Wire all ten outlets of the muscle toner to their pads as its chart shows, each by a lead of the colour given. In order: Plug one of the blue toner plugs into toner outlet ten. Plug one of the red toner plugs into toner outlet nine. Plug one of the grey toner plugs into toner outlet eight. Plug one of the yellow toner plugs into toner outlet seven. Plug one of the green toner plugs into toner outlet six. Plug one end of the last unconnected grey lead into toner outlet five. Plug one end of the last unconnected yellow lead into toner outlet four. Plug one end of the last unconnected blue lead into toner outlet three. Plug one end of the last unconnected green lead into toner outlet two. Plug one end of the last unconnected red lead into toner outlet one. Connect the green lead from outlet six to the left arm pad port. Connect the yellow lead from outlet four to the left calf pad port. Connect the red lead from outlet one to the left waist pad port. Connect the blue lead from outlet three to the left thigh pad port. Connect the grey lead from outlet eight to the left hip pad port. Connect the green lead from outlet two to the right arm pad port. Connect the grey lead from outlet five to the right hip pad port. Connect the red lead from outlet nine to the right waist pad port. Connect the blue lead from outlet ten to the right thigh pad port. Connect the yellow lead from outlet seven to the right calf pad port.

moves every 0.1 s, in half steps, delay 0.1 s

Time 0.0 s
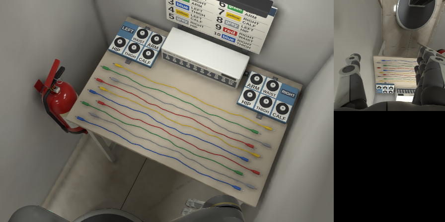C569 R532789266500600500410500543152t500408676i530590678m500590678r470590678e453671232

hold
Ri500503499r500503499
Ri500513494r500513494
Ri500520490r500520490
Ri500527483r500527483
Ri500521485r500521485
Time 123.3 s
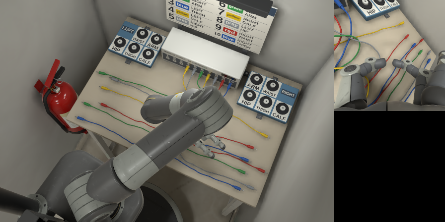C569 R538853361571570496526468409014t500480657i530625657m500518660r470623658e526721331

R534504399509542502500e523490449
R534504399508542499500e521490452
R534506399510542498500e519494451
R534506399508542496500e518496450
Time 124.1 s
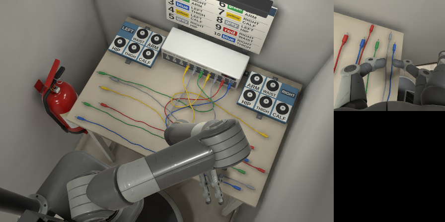C569 R552856315561571463464484408014t500480657i530625657m500518660r470623658e536718307

R512502466501514496500
R505500484
hold
hold
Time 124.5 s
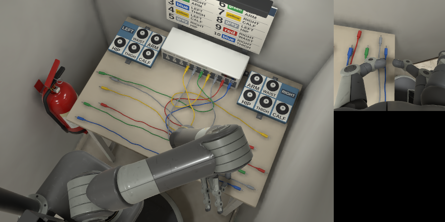C569 R554856311560570460458485411014t500480657i530625657m500518660r470623658e536718305

R511510496
R524522489500502500500
R537534484e518530478
R542540483499502502500e519538477
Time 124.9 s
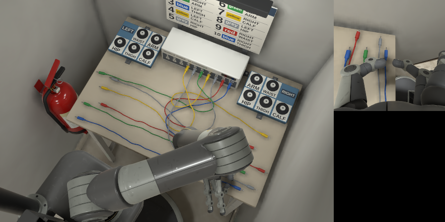C569 R557859309559570459457485411014t500480657i530625657m500518660r470623658e537720305

R531538487e514534486
R516530493e510528490
R504520498
R501514498t500504500m500496500
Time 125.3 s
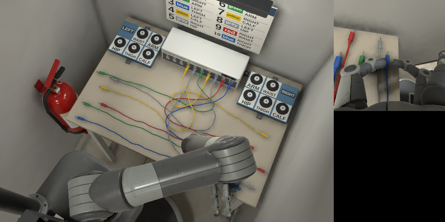C569 R563867307558570458456484412014t500480657i530625657m500518660r470623658e540727301

R500508500t500505500m500495500
R499504502m500495500
Rt500504501m500495500
Rm500495500
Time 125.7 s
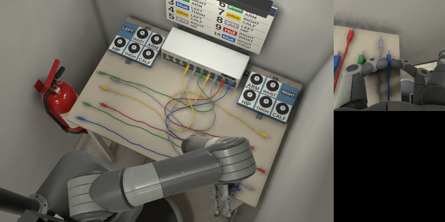C569 R563868307559570459456484411005t500484658i530625657m500513660r470623658e541729301

Rt500499500m500499499
Rt500504497i500497503m500491495r500499500
Rt500509495i500493506m500484491r500496503
Rt500512493i500493506m500480488r500493506
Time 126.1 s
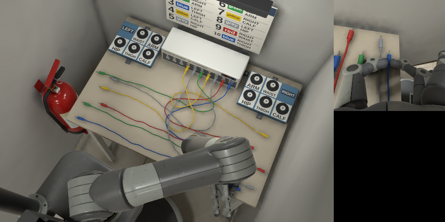C569 R563868307559570459456484411004t500484658i530622659m500512660r470619662e541729301

R500500500t500514492i500492506m500478486r500494505
R500494500t500515491i500492506m500476484r500495504
R500484500500498500500t500516490i500492506m500475483r500495503
R501464506499494502500i500492505r500496503
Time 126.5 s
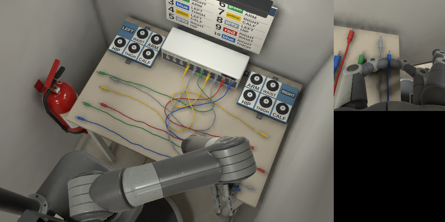C569 R563867307559570459457484411004t500484659i530612667m500512661r470610669e540727301

R500446513497488503500i500492505e486448486
R499428523496480505500i500492505r500501499e478432482
R497418532495472506500i500492505e470420483
R493412543494468508500e461412484
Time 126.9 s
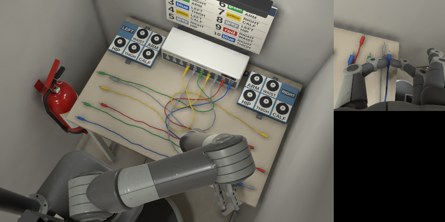C569 R563852312562571467471481406004t500484659i530602673m500511661r470605672e536712298

R489414551492466506500e458416489
R486426561492462504500e459432500
R480442572492460504500e464448509
R474462579492460501500e474470523
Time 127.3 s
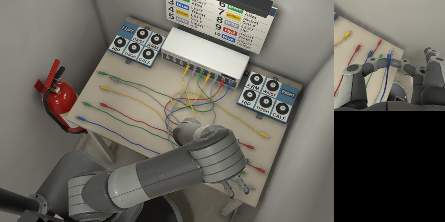C569 R560837323566572479496475403004t500484659i530599675m500511661r470603673e529699297

R469478586490460500500e483490533
R462490593488460498500e492504545
R460496594488460496500e494512555
R452502593489460494500e493518559
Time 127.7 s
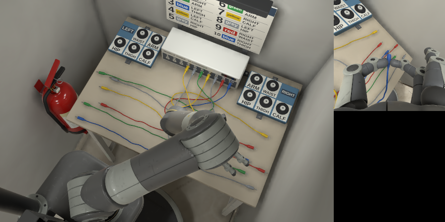C569 R552832346571570496529465411004t500484659i530599675m500511661r470603673e524697307

R448502592491462492500e491520562
R446502588489464491500e487522567
R445508587489466491500e484526570
R445514587490468490500e482536576
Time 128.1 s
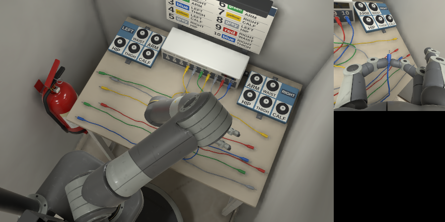C569 R542833364575566509548457423004t500484659i530599675m500511661r470603673e522700318

R446520585490470487500e481542577
R446524585490472487500e477548579
R446530585492474488500e474550577
R444530584492474488500e469554573
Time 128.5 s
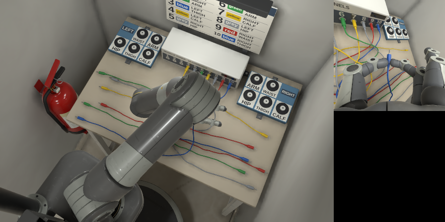C569 R530837383577560521559446439004t500484659i530599675m500511661r470603673e517709335

R444530584490476487500e463552571
R444528584490478487500e458554567
R444528584491478485500e454552563
R444528584491478485500e449550559
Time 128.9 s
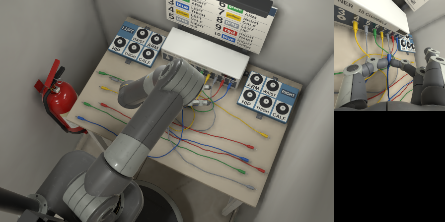C569 R517844402578554530562436455004t500484659i530599675m500511661r470603673e509721351

R444526584491480485500e449550553
R452528574492482488500e457550543
R464532566495486491500e465548533
R481536552498490493500e475546524
